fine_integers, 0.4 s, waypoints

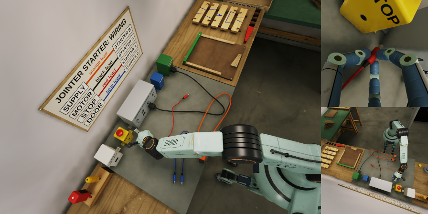R 717 190 52, 66 -16 -73, 14 -93 33, 13, tips 0 -16 147, 10 6 145, -14 8 146. Base. Camera 415 275 908, 29 -31 -91, -87 -48 -11
71731,19039,5168,26707,3611,9889,1349,0,-1587,14653,1026,600,14503,-1421,834,14644,0,0,0

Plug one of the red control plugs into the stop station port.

70495,19551,14517,22766,6938,9534,0,0,-1299,14532,1051,628,14519,-1164,494,14463,8,0,0
